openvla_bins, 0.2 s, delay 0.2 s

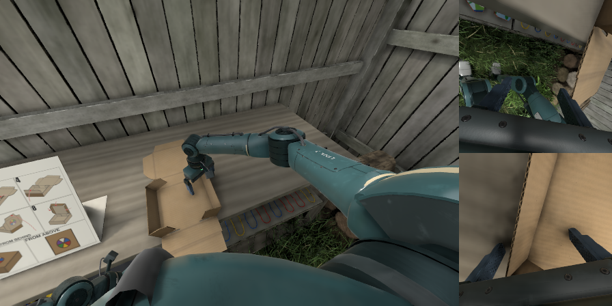R -116 125 699, 3 72 69, -62 56 -55, 110. L -211 381 501, 61 36 71, 68 -69 -24, 79. Base. Camera 1407, 0 -73 -69

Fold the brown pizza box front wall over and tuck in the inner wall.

128 128 128 128 128 128 255 125 107 119 128 128 128 184 128 128 128
